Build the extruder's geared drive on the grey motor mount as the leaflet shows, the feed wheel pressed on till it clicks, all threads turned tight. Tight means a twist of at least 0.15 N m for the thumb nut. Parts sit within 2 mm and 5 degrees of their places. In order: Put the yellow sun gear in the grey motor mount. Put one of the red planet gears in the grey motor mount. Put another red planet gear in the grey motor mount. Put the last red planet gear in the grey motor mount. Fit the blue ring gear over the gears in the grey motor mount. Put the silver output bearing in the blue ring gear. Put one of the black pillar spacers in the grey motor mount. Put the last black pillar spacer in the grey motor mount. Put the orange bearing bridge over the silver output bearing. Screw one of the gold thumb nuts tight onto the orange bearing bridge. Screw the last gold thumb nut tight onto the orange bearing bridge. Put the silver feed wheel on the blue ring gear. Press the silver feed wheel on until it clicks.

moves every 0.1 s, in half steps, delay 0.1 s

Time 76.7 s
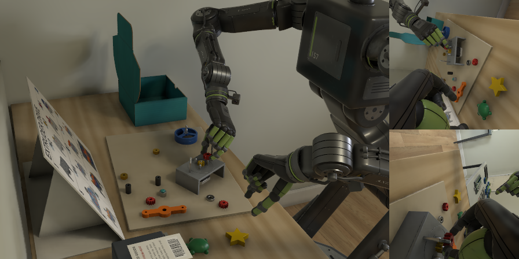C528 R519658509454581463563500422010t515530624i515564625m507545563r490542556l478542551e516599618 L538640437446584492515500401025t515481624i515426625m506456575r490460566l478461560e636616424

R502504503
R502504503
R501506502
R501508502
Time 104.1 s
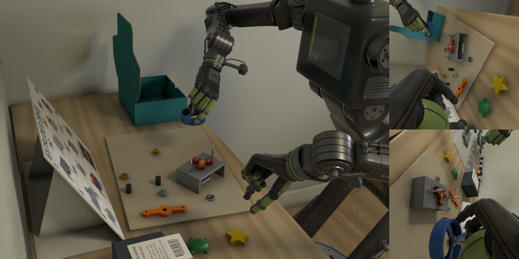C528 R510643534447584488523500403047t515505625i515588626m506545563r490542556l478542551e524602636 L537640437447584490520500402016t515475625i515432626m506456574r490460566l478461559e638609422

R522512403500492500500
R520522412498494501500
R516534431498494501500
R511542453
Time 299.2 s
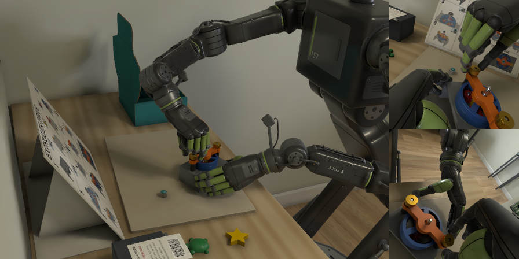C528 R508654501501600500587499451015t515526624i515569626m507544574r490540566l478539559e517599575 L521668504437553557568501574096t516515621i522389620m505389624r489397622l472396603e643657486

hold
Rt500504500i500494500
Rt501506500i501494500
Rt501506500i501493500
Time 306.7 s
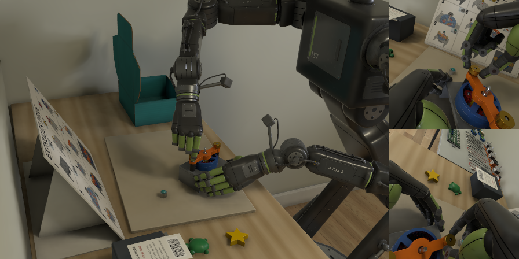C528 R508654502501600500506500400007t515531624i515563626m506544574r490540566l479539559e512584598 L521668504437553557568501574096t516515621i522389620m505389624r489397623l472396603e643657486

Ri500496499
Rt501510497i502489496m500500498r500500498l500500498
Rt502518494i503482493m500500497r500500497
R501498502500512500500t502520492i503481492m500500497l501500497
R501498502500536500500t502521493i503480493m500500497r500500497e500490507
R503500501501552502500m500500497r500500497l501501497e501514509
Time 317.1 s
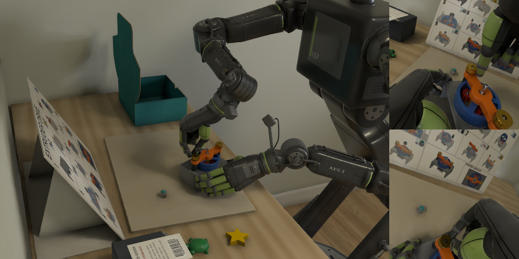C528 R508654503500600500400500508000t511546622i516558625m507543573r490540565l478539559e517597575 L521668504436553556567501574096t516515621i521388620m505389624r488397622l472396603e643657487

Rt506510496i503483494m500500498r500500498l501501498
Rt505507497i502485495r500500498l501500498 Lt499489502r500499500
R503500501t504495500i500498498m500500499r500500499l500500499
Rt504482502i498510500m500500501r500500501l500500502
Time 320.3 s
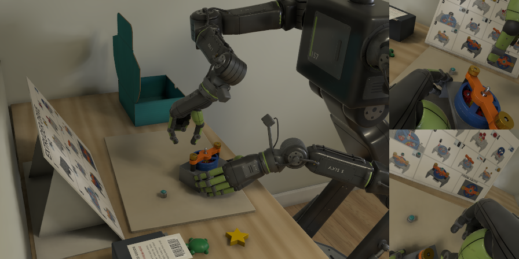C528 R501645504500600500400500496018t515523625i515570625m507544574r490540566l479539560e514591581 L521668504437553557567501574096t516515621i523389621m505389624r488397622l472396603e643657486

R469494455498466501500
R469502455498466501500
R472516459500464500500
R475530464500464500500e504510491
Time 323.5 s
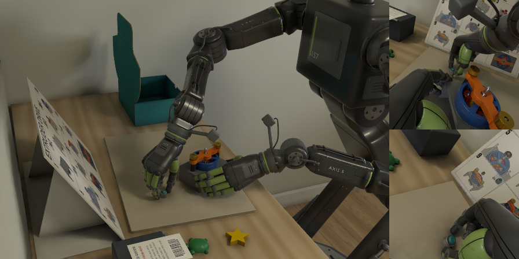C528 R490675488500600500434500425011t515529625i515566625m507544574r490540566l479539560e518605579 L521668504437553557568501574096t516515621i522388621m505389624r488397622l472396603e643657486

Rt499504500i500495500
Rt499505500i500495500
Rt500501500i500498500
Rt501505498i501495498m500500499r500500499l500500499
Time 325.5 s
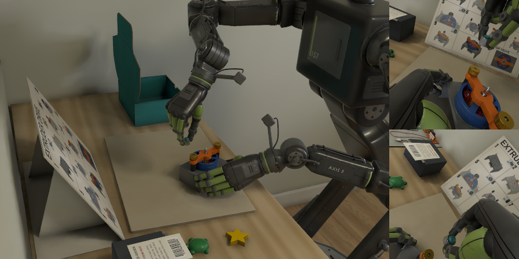C528 R505641501500600499434499425005t515533624i515561625m507545563r490542556l478541551e512585596 L521668504437553557567501574096t516515621i522388621m505389624r488397623l472396603e643657486

R549522540
R533528526
R516532514
R507524503
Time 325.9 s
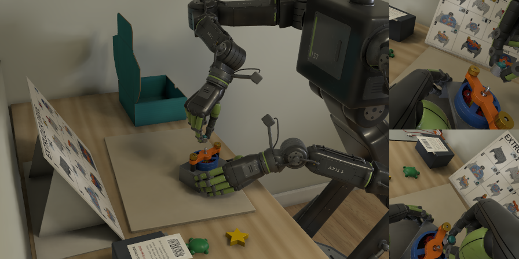C528 R516647510500600500434500425005t515533624i515561625m507545563r490543555l478542551e512590603 L521668504437553557567501574096t516515621i522388621m505389624r488397623l472396603e643657486

R503510501
hold
hold
hold
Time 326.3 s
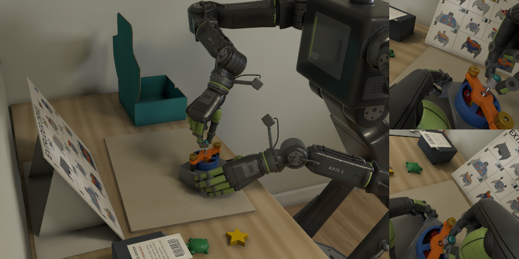C528 R516649510500600500434500425005t515533624i515561625m507545563r490543555l478542551e512591603 L521668504437553557567501574096t516515621i522388621m505389624r488397623l472396603e643657486

R502498499
R503500498
R504502500
R503504501
R501504502
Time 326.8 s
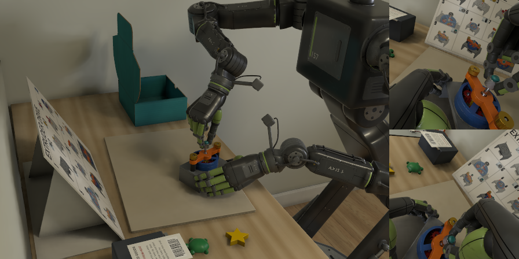C528 R517650510500600500434500425005t515533624i515561625m507545562r490543555l478542551e512591603 L521668504437553557567501574096t516515621i522388621m505389624r488397623l472396603e643657486

R500506500
R500508500
R503510501
R503508501
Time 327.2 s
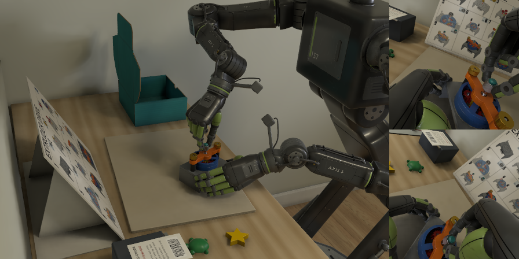C528 R516652510500600500434500425005t515533624i515561625m507545562r490543555l478542551e513592603 L521668504437553557567501574096t516515621i522388621m505389624r488397623l472396603e643657486

R503506501
hold
hold
hold
R502498499
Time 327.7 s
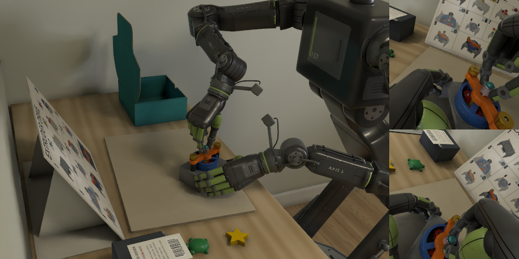C528 R517653510500600500434500425005t515533624i515561625m507545562r490543555l478542551e513593603 L521668504437553557567501574096t516515621i522388621m505389624r488397623l472396603e643657486

R503498498
hold
hold
hold
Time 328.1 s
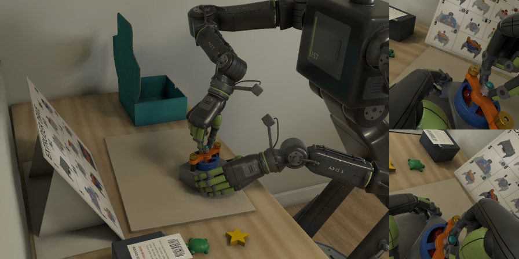C528 R517653510500600500434500425005t515533624i515561625m507545562r490543555l478542551e513593602 L521668504437553557567501574096t516515621i522388621m505389624r488397623l472396603e643657486

hold
R504498500
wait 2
Rt502508498i501493498
Rt501503499i500498499
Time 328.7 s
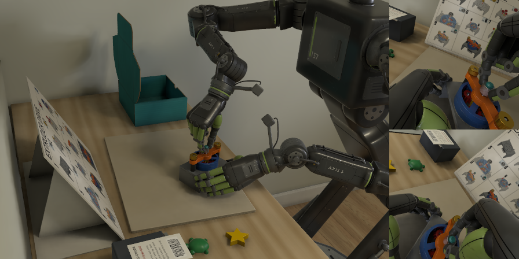C528 R517653510500600500434500425005t514534624i515561625m507545562r490543555l478542551e513593602 L521668504437553557567501574096t516515621i522388621m505389624r488397623l472396603e643657486

Rt500499500i500501500
Rt500497500i500503500
Rt500495500i500504500
Rt501494500i500505500m500499505r500498504l501498503
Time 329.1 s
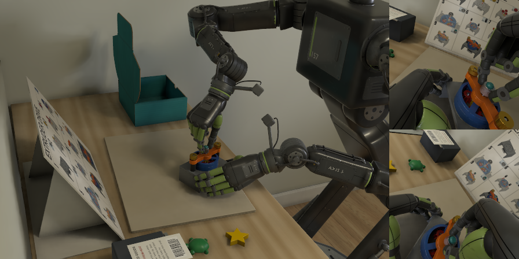C528 R517653510500600500434500425008t514531624i515563626m507545562r490543555l478542551e513593602 L521668504437553557567501574096t516515621i522388621m505389624r488397623l472396603e643657486

Ri500503500m500499504l500499503
Rt501498500m499500506r500498507l500499504
Rm499500503r500500504l500499502
Rr500500502l501498504
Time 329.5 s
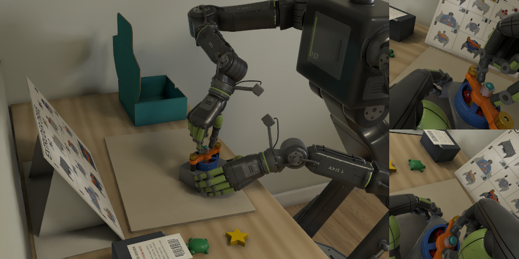C528 R517653510500600500434500425015t515527624i515567626m506544569r490541562l478540555e513593602 L521668504437553557567501574096t516515621i522388621m505389624r488397623l472396603e643657486

Rm500500502r500500502
Rm500500502l501499503
Rm500500502r500500502
R502494499m500500502r500500502l500500501
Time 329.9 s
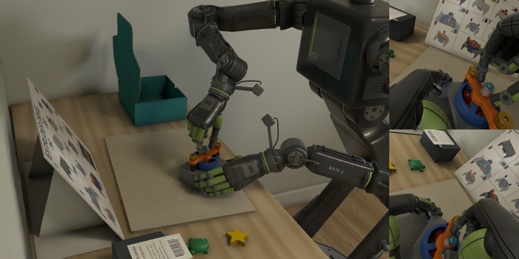C528 R517653510500600500434500425014t515526624i515567626m506544570r490541564l479539558e513593602 L521668504437553557567501574096t516515621i522388621m505389624r488397623l472396603e643657486

R503478501m500500502
R503464501497500502500m500500502r500499501
R500468504487498506500m500500502e501490523
R500478507479498511500m500500502e504502536
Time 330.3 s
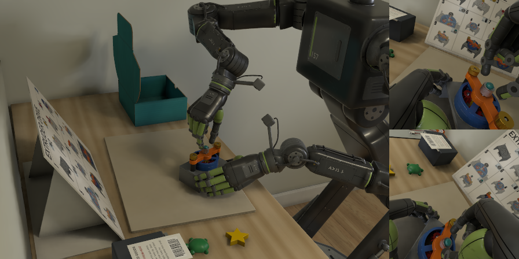C528 R517648509499600497434497425014t515526624i515567626m506544572r490540566l479539559e512591603 L521668504437553557567501574096t516515621i522388621m505389624r488397623l472396603e643657486

R501482509474498514500
R503484508473496513500
R503484508473496513500
R503484508475496513500
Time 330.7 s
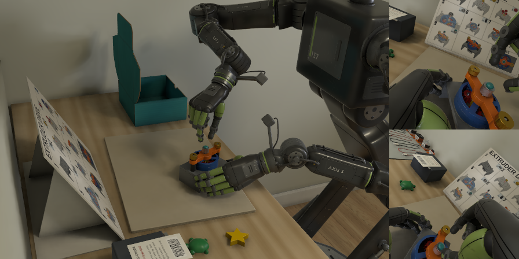C528 R517644510490597478437477426014t515526624i515567626m506544574r490540566l479539559e514594612 L521668504437553557567501574096t516515621i522388621m505389624r488397623l472396603e643657486

R502488503484498508500
hold
hold
hold
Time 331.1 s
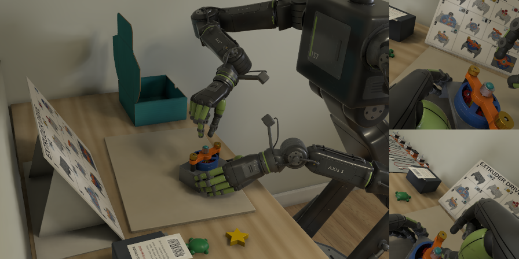C528 R517642511486594468439467428014t515526624i515567626m506544574r490540566l479539559e516598617 L521668504437553557567501574096t516515621i522388621m505389624r488397623l472396603e643657486

hold
Rt515506500i499511501m500499504r500500501
Rt538523492i499536497m498509530r499500517l501498505
Rt549542477i503558485m496551551r496527549l497507529
Rt535555462i510559473m495595532r493579546l486542544
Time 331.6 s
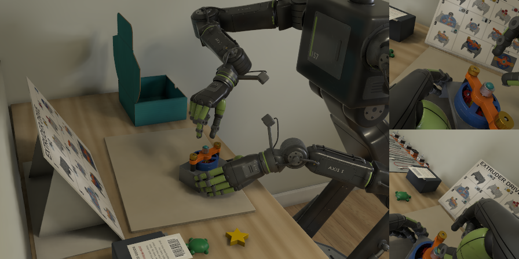C528 R517643511486594469439467428014t533533624i515581626m506543584r490539570l479538560e516598617 L521668504437553557567501574096t516515621i522388621m505389624r488397623l472396603e643657486

Rt503558456i509535479m500593500r493598515l478577523
Rt488539470i508515488r496576483l484575496
Rt489516488i504506494r500524488l495535489
Rt495499503i499493507m501501499r501503497l500509493
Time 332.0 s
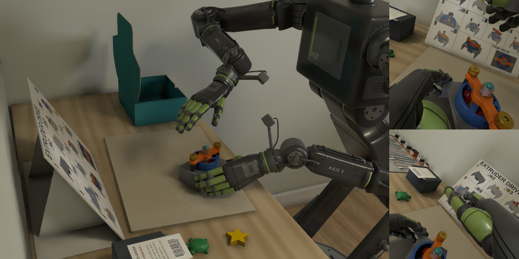C528 R517643511486594469439467428026t563600576i524638602m503643611r482634608l459608597e516598617 L521668504437553557567501574096t516515621i522388621m505389624r488397623l472396603e643657486

Rt498485511i492463524m499458517r501475514l501495504
Rt490472513i491428527m500412502r503433510l507461512
Rt478460507i495422514m502408465r506410476l516428493
Rt469458496i499448501m503443454r506432452l516433465
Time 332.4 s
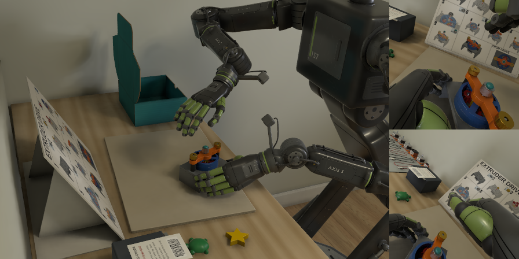C528 R517643511486594469439467428000t554589586i518604624m503600625r484608619l461605599e516598617 L521668504437553557567501574096t516515621i522388621m505389624r488397623l472396603e643657486

Rt477471493i501478497m502483469r504472454l519469457
Rt486484496i500495499
Rt495494498m500499494r500500492l501500493
R503500501t499498499i500498499m500500495l500500498
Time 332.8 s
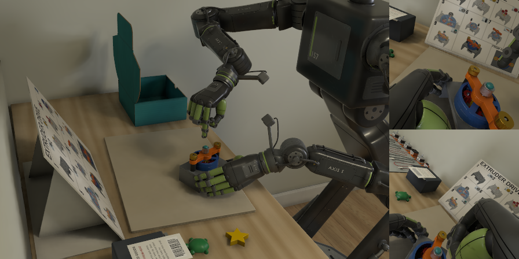C528 R517643511486594469439467428000t524547582i517553626m506543579r490540568l478539561e516598617 L521668504437553557567501574096t516515621i522388621m505389624r488397623l472396603e643657486

R506512506t498498499i500497499
R508524509t498498499i500496499
R506524506i500496499
R502518503i500498499
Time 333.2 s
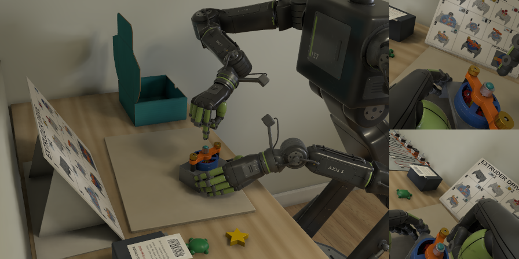C528 R517645512486594469439467428000t522545581i517550625m506543575r490540566l478539560e517600618 L521668504437553557567501574096t516515621i522388621m505389624r488397623l472396603e643657486

R503508501
hold
R502498499
Ri500502501
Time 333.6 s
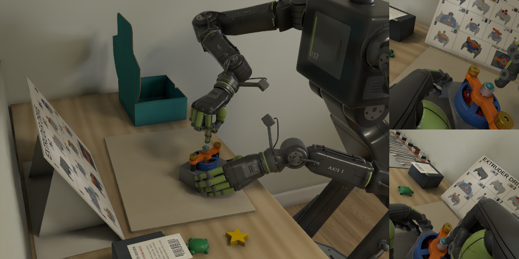C528 R518648512486594469439467428000t521544581i518546624m506543575r490540566l478539560e517602619 L521668504437553557567501574096t516515621i522388621m505389624r488397623l472396603e643657486

hold
hold
R497498492
R493498488
